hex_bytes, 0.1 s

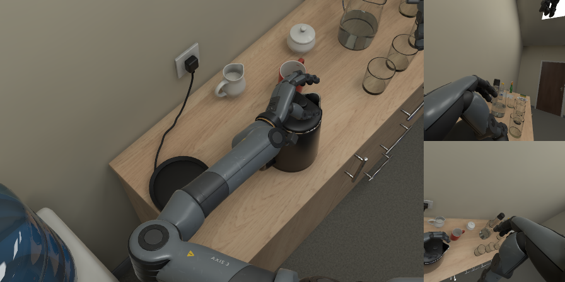R 344 680 611, 0 100 0, 1 0 100, 96, tips 17 -13 122, 29 106 124, 6 107 125, -18 107 121. L 213 994 649, 80 50 33, 8 45 -89, 59, tips 17 -9 123, 27 -84 125, 6 -84 124, -16 -85 121. Camera 1242, -3 88 47, 100 3 0

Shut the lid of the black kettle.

7FF8008008008008000008008008008008008008008008008008008007D481B83B7F17F47FB636800800800800800800800800800800800800
